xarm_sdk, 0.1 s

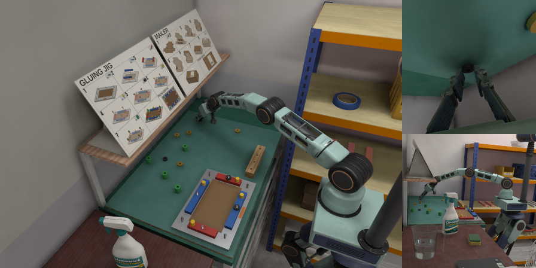R 788 -429 44, 54 -36 -76, 55 83 0, 23. Base. Camera 186 829 1010, 34 -71 -62, -91 -41 -3
arm.set_servo_cartesian([788.1, -428.7, 44.4, 179.7, 40.4, 146.3])
arm.set_gripper_position(143)
base.move(0.0, 0.0, 0.0)

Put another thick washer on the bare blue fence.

arm.set_servo_cartesian([771.0, -394.4, 57.9, 179.7, 40.3, 144.6])
arm.set_gripper_position(1)
base.move(-0.1, 0.2, 0.0)
